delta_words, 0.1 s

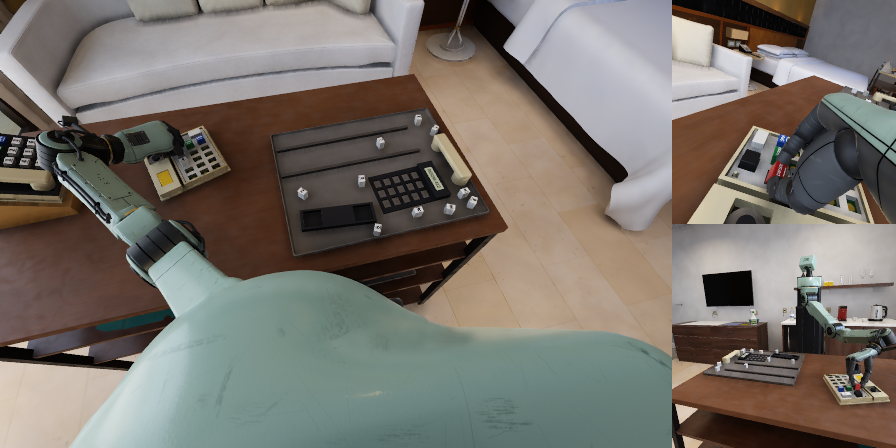R -460 601 589, 0 89 46, 85 -24 47, 7, tips 20 38 148, 21 74 150, 9 54 76, -13 52 68. Base. Head -20 60. Camera 1447, 0 87 49, 100 0 0

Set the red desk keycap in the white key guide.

R right 1 down 2 away 5 tipnear 8 tipleft 1 close 7t501510497i502489497m500500501r500500500 B500500500
